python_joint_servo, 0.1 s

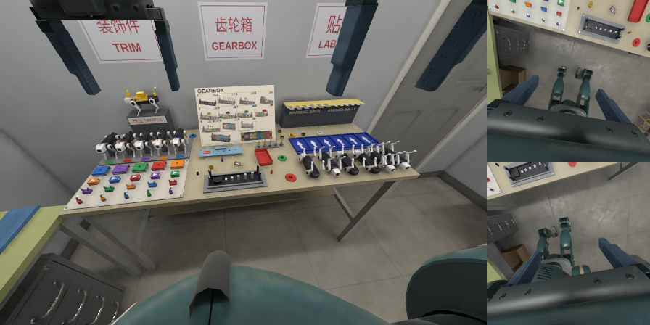R joints 158 47 -110 107 -37 107 -119, 288 -201 483, 0 0 -100, 0 -100 0, 110. L joints 147 26 -115 88 -41 98 -126, 398 119 462, 0 0 -100, 0 -100 0, 110. Torso joints 403. Base. Head -8 42. Camera 111 -12 538, 74 -10 -67, -14 -99 0
right.servo_j([2.759, 0.812, -1.913, 1.868, -0.651, 1.875, -2.082])
right.gripper.move(0.110)
left.servo_j([2.563, 0.455, -1.999, 1.528, -0.718, 1.710, -2.204])
left.gripper.move(0.110)
torso.move(0.403)
base.move(0.000, 0.000, 0.000)
head.move(-0.139, 0.731)

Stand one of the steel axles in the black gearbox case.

right.servo_j([2.757, 0.811, -1.914, 1.865, -0.652, 1.875, -2.085])
left.servo_j([2.560, 0.452, -1.999, 1.523, -0.718, 1.711, -2.206])
base.move(0.052, -0.006, 0.000)
head.move(-0.140, 0.729)
